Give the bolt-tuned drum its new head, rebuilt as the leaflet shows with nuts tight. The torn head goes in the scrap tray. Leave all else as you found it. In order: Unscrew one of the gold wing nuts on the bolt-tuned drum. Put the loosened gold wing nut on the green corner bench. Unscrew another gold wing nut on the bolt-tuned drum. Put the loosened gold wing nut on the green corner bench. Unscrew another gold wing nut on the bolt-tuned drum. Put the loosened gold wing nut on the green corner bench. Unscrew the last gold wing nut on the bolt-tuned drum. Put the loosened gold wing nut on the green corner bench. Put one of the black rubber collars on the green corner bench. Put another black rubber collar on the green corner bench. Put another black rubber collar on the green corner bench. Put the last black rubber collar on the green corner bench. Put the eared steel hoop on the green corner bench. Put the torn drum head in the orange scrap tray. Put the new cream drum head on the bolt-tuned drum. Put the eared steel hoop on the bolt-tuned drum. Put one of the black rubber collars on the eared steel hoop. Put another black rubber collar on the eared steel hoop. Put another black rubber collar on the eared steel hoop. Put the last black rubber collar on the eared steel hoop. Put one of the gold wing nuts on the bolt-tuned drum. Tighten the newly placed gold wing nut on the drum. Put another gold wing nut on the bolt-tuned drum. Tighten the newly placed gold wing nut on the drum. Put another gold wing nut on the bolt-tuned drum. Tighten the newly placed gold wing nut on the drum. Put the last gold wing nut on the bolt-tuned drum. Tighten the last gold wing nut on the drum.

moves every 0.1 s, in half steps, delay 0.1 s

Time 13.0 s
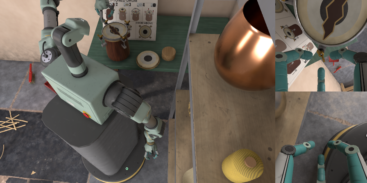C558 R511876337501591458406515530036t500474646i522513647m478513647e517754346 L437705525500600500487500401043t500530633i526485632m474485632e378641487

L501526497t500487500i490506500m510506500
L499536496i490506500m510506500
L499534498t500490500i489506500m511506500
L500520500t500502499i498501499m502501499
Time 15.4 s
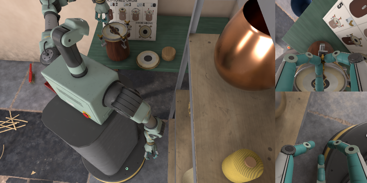C558 R511876337502591458406515530036t500474646i522513647m478513647e517754346 L437711524499600500512500599009t500516631i508495629m493491630e376652489

L508500499500362500500t500490494m502516493
L509500501500362500500e510510503
L507500502500362500500
L506500504500360500500
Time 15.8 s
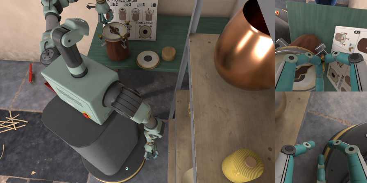C558 R511876337501591458406515530036t500474646i522513647m478513647e517754346 L437711524500600500434500575009t500516631i508495629m493491630e376654490

L504500505500360500500
L504500505500360500500
L502500506500360500500
L500500506500360500500
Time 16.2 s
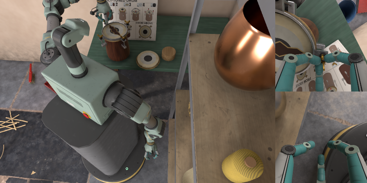C558 R511876337501591458406515530036t500474646i522513647m478513647e517754346 L438711524500600499400500501009t500516631i507495629m493491630e377657490

L498500505500368500500
L497500503500408500500
L497500503500452500500
Li495501497
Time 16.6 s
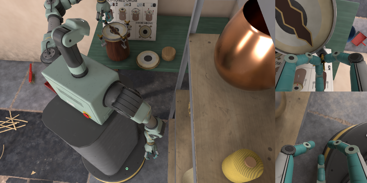C558 R511876337501591458406515530036t500474646i522513647m478513647e517754346 L439711525500600499418500443009t500516632i507495629m493491630e377660491

hold
hold
L496500500502504499500t500495497i498501499m502507497
L494500500502506499500t500500499i500500499m501500500
L493500498500510500500t500502500i501499500m499499500
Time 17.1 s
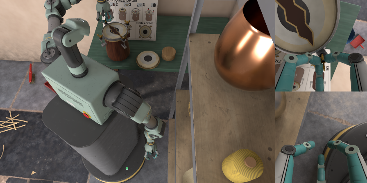C558 R511876337501591458406515530036t500474646i522513647m478513647e517754346 L438711525501600499418500442009t500516632i507495630m493491630e377660491

L491502499500518500500t500503500i503499500m497499500
L493500498500556500500t500505500i503498500m495498500
L495498498502598499500t500508501i510495501m490497501
L499496496500630500500t500511501i517492502m483494502
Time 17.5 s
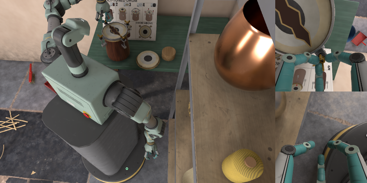C558 R511876337501591458406515530036t500474646i522513647m478513647e517754346 L437712525500600499409500459016t500520631i511492630m490489630e376659490

L499496496500640500500i518492502m486496502
L501496497500642500500t500505501i511495502
L501496497502642499500
L501498497502642499500i499500500
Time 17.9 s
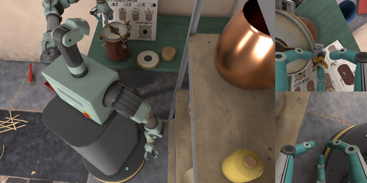C558 R511876337501591458406515530036t500474646i522513647m478513647e517754346 L437711525500600499408500540045t500530633i528484632m475485632e376656490

L501496497500642500500
L499498498500642500500i498501500
L499496498500642500500
L499498496502642499500
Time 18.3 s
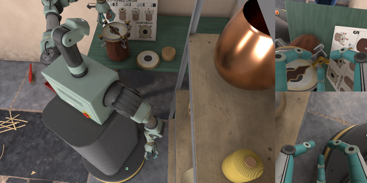C558 R511876337501591458406515530036t500474646i522513647m478513647e517754346 L437711525500600499471501596044t500530633i526485632m475485632e377653490

L500496496502642499500
L500496496502642499500
L501496497500642500500
L499496498500642500500
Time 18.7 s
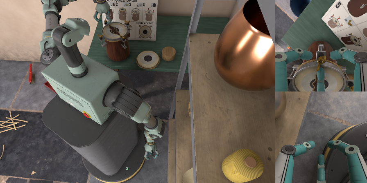C558 R511876337501591458406515530036t500474646i522513647m478513647e517754346 L437712525500600500553500585044t500530633i526485632m475485632e376650489

L499496498500642500500
L499498496500642500500
L499496496500642500500
L500496496500642500500
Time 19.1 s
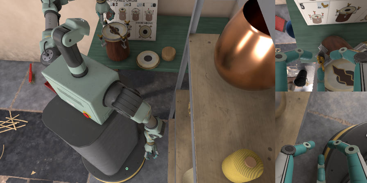C558 R511876337501591458406515530036t500474646i522513647m478513647e517754346 L437711525500600500599500515044t500530633i526485632m475485632e377648489

L499496498502642499500
L501498497502642499500
L499498498500642500500
L499498498500642500500
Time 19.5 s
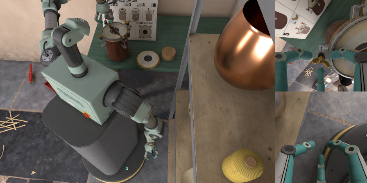C558 R511876337501591458406515530036t500474646i522513647m478513647e517754346 L437711525500600501576500435044t500530633i526485632m475485632e377647488

L499496498500642500500
L499496498500642500500
L501496497500634500500
L501496497500594500500
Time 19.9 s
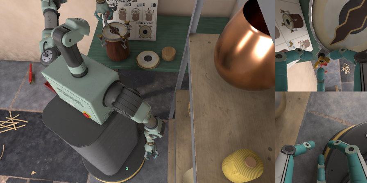C558 R511876337501591458406515530036t500474646i522513647m478513647e517754346 L437711525501600500501500400044t500530633i526485632m475485632e377645488

L499498498500548500500
hold
L499498496
hold
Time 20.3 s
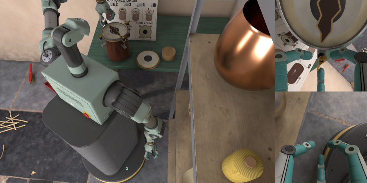C558 R511876337501591458406515530036t500474646i522513647m478513647e517754346 L437712525501600500470500405044t500530633i526485632m475485632e377645488

Lt500494500i497502501m503502501
Lt500486500i490506501m509506501
L497498497i490506500m510506500
L497498497501498502500t500490500i489506500m511507500
L497498497501490502500t500502499i497502498m502502498
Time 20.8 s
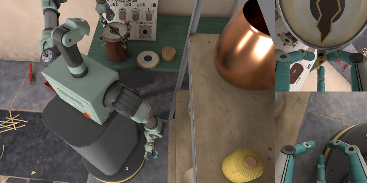C558 R511876337501591458406515530036t500474646i522513647m478513647e517754346 L437712525501600500470500404023t500518633i518490633m482490633e377645488

L500498496500450500500t500499497i494504496m506504496
L500498496502404499500t500498500i497502500m503502500
L500498496500370500500t500497501
L499496496500360500500t500497501i502499501
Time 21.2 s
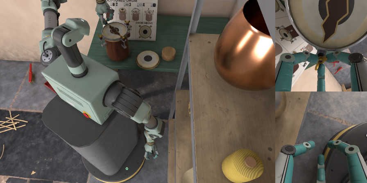C558 R511876337501591458406515530036t500474646i522513647m478513647e517754346 L437712525500600500505500400014t500517632i513492632m488493631e377646488

L500498496500358500500t500498498i497502497m502501498
L500498496500356500500t500494495i491505493m507504494e503504501
L501498497500356500500t500491493i486508490m512507490
L501496497500356500500t500491494
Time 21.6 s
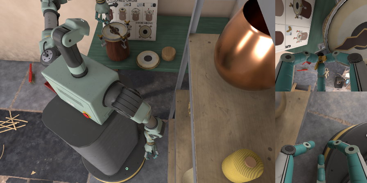C558 R511876337501591458406515530036t500474646i522513647m478513647e517754346 L437712525500600500579500438011t500515631i513493631m490495630e376647488

L500496496500358500500
L503496497500358500500
L503496497500356500500i487507491
L503494497500356500500
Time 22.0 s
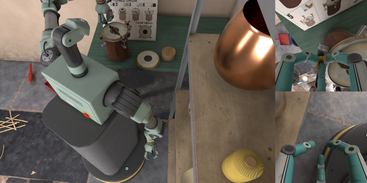C558 R511876337501591458406515530036t500474646i522513647m478513647e517754346 L437712524500600500598500519010t500514631i512493631m490496630e376649489

L501496497500356500500
L502496499500356500500
L502496499500356500500t500493495m510504493
L502494499500356500500
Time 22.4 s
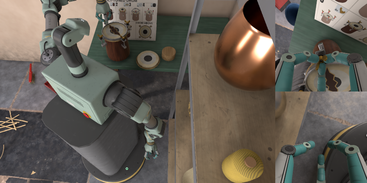C558 R511876337501591458406515530036t500474646i522513647m478513647e517754346 L438712525500600500549500587010t500514631i512493631m490496630e376651489

L500494500500358500500
L500496500500358500500i488506492m509504493
L499496498500356500500
L497496499500356500500t500494495m509503494
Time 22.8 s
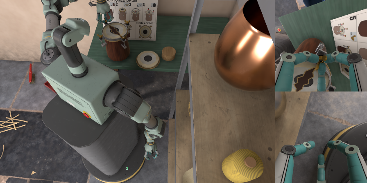C558 R511876337501591458406515530036t500474646i522513647m478513647e517754346 L438712525500600500466500594010t500514631i512493631m490496630e377654490

L497496499500356500500i489506492
L497494499500356500500
L497494497500356500500
L497494497500356500500
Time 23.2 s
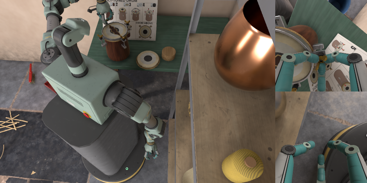C558 R511876337501591458406515530036t500474646i522513647m478513647e517754346 L438712525500600500406500534010t500514631i512493631m490496630e376657490

L497494497500358500500
L498494494500366500500
L498494494500404500500
hold
